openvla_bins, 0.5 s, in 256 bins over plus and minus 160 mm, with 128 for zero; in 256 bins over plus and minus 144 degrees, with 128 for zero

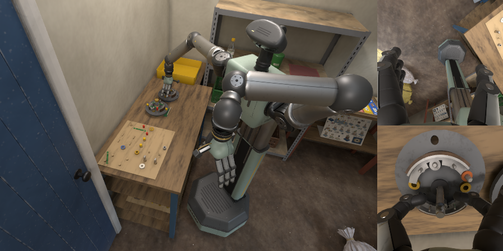R -173 -300 1821, -8 72 69, -28 65 -70, 43, tips 0 -31 129, 23 103 129, 0 29 130, -23 101 131. L 84 133 717, -8 71 70, -51 -63 59, 126, tips 0 76 145, 23 -74 147, 0 -74 147, -23 -74 147. Base. Camera 1135, 8 -71 -70

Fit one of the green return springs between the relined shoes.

120 111 74 128 128 128 48 128 137 128 128 128 128 128 120 128 128 128 127 128 128 128 128 128 128 255 128 128 128 128 128 128 128 128 128 128 128 128 128 128 128
